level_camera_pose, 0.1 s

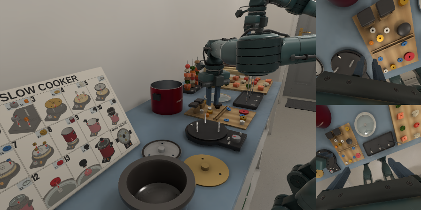R 404 112 896, 0 100 0, 70 0 71, 110. L 207 306 744, 1 100 -2, 97 0 26, 23. Base. Camera 399, -2 38 92, 100 4 0
R601528474500600500570500571110 L552576436501600498597500526023 B500500500

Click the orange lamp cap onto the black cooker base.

L550583444500600499599500516023
